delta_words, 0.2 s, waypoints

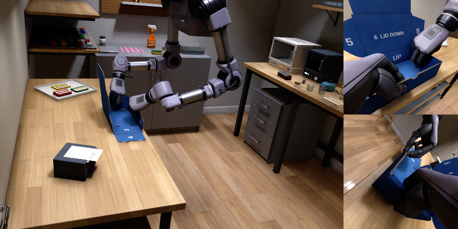R -228 637 1510, -28 96 -3, 38 9 -92, 14, tips 14 32 124, 22 62 125, 5 60 124, -12 43 54, -28 40 51. L -115 611 1409, -11 83 55, 99 2 17, 0, tips 16 -40 124, 21 -53 125, 5 -51 124, -12 -43 55, -28 -40 51. Base. Camera 1485, 4 40 92, 99 -11 0

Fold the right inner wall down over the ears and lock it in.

R right 2 down 15 away 5 tipright 1 close 14t502516495i499494498m500495499r500500502l500500500 L right 3 down 6 tipaway 0t500473487i499514494m500510494r500501501l500500500
